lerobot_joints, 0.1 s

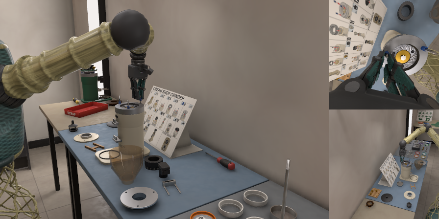R joints 143 62 40 120 -69 -77 -32, 611 -345 280, 1 6 -100, -97 23 0, 11. Torso joints 606. Base. Camera -394 -1315 594, 75 60 -27, 62 -78 -1
{"j1.pos": 142.9, "j2.pos": 62.4, "j3.pos": 40.5, "j4.pos": 119.6, "j5.pos": -69.0, "j6.pos": -76.5, "j7.pos": -31.8, "grip.pos": 10, "t1.pos": 606.1, "forward.pos": 0.0, "left.pos": 0.0, "turn_left.pos": 0.0}

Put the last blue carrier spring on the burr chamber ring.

{"j1.pos": 141.6, "j2.pos": 62.9, "j3.pos": 41.0, "j4.pos": 120.0, "j5.pos": -70.2, "j6.pos": -76.1, "j7.pos": -31.4, "grip.pos": 6, "t1.pos": 605.5, "forward.pos": 0.0, "left.pos": 0.0, "turn_left.pos": 0.0}
